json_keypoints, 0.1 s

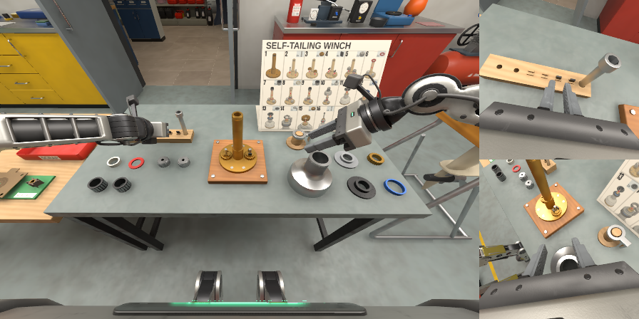R 428 -193 175, 27 58 -76, 90 -43 -1, 49. L 587 291 76, 74 0 -67, 0 -100 0, 17. Base. Head 0 50. Camera 117 0 470, 64 0 -77, 0 -100 0
{"right": {"points": [395.5, -263.2, 266.7, 396.7, -178.2, 175.1, 459.4, -207.8, 174.7]}, "left": {"points": [498.0, 291.3, 156.1, 587.3, 272.5, 75.9, 587.5, 309.5, 76.0]}, "base": [0.0, 0.0, 0.000], "head": [0.001, 0.874]}

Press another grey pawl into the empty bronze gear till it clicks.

{"right": {"points": [395.6, -263.0, 266.9, 396.8, -178.1, 175.4, 459.5, -207.6, 175.0]}, "left": {"points": [510.5, 291.3, 150.1, 599.8, 272.6, 69.9, 600.0, 309.5, 70.0]}}
